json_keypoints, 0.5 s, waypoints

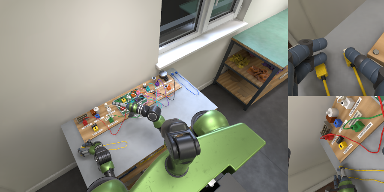R 563 -69 1026, 68 37 -63, -45 -47 -76, 126, tips 0 -75 146, 12 74 146, -12 74 146. L 566 264 841, 63 65 -42, 61 -75 -24, 24, tips 0 21 146, 12 -21 147, -12 -20 147. Base. Camera -48 158 1995, 51 -33 -79, -56 -83 -2
{"right": {"points": [481.1, -113.6, 1101.4, 595.8, -35.0, 1081.8, 530.6, -103.2, 970.4], "thumb": [0.0, -75.4, 145.5], "index": [11.5, 73.5, 146.4], "middle": [-11.5, 74.1, 146.5]}, "left": {"points": [489.9, 186.5, 891.4, 579.3, 247.6, 835.2, 552.4, 280.9, 845.9], "thumb": [0.0, 21.2, 146.0], "index": [11.5, -20.5, 146.6], "middle": [-11.5, -19.7, 146.8]}, "base": [0.0, 0.0, 0.000]}

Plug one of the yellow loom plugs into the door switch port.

{"right": {"points": [481.0, -113.5, 1101.2, 595.8, -34.9, 1081.6, 530.5, -103.1, 970.1], "index": [11.5, 73.8, 146.3], "middle": [-11.5, 73.8, 146.2]}, "left": {"points": [505.7, 173.8, 895.6, 595.1, 234.7, 839.2, 568.4, 267.9, 849.9], "thumb": [0.0, 21.1, 145.3], "index": [11.5, -20.2, 146.5], "middle": [-11.5, -19.5, 146.9]}, "base": [0.0, -0.2, 0.000]}
